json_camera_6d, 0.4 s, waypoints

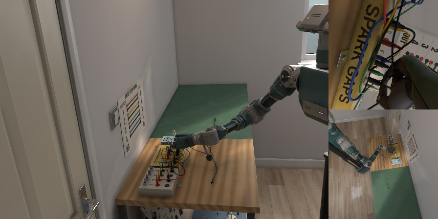R 68 183 1729, -35 8 94, -92 19 -35, 0, tips 17 39 105, 19 53 107, 6 43 65, -10 40 58, -21 40 53. Base. Camera 851, -8 -94 -34
{"arm": {"position": [0.068, 0.183, 1.729], "rotation": [0.204, 0.979, -0.003, -0.916, 0.190, -0.354], "gripper": 0.000, "thumb": [0.017, 0.039, 0.105], "index": [0.019, 0.053, 0.107], "middle": [0.006, 0.043, 0.065], "ring": [-0.010, 0.040, 0.058], "little": [-0.021, 0.040, 0.053]}, "base": [0.000, 0.000, 0.000]}

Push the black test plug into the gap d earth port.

{"arm": {"position": [0.070, 0.197, 1.734], "rotation": [0.208, 0.978, -0.005, -0.915, 0.193, -0.353], "gripper": 0.000, "thumb": [0.020, 0.055, 0.095], "index": [0.023, 0.037, 0.096], "middle": [0.006, 0.045, 0.062], "ring": [-0.011, 0.042, 0.056], "little": [-0.021, 0.041, 0.051]}, "base": [0.000, 0.000, 0.000]}
